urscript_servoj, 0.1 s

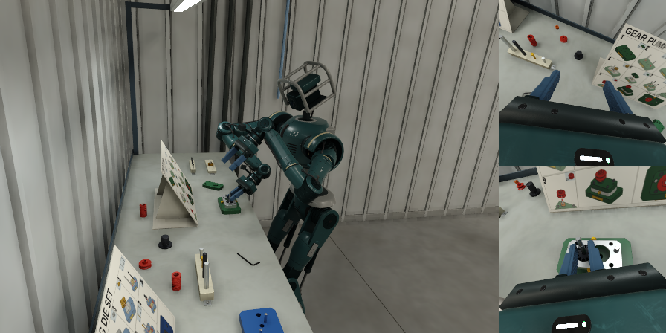R joints 90 3 -123 122 -159 96 128, 408 20 58, 85 10 -52, 11 -99 -1, 20. L joints 72 48 -38 122 -126 105 50, 503 235 315, 73 1 -68, 1 -100 -1, 82. Torso joints 425. Base. Camera 968 1523 817, -37 -86 -35, -92 38 6
servoj([1.5728, 0.0592, -2.1424, 2.1304, -2.7702, 1.6715, 2.2279]) # right
rq_move(209) # right
servoj([1.2562, 0.8296, -0.6692, 2.1288, -2.1975, 1.8341, 0.8777]) # left
rq_move(65) # left
set_torso([0.425])
set_base([0.000, 0.000, 0.0000])

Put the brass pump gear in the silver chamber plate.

servoj([1.5914, 0.0444, -2.1517, 2.1437, -2.7515, 1.6785, 2.2523]) # right
servoj([1.2527, 0.8317, -0.6689, 2.1314, -2.1985, 1.8316, 0.8786]) # left
set_torso([0.426])
